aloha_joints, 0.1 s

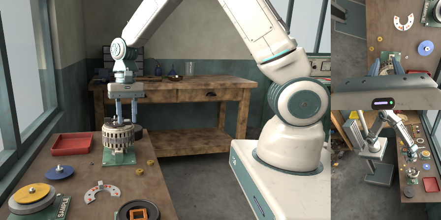R joints 12 29 -15 105 16 52 33, 505 -174 173, -3 11 -99, 93 37 1, 36. Torso joints 524. Base. Camera 367 554 412, 2 -96 -27, -100 -2 2
[0.215, 0.509, -0.258, 1.839, 0.271, 0.900, 0.571, 0.33, 0.524, 0.000, 0.000, 0.000]

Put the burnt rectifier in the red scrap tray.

[0.295, 0.565, -0.275, 1.732, 0.453, 1.051, 0.759, 0.33, 0.524, 0.000, 0.000, 0.000]
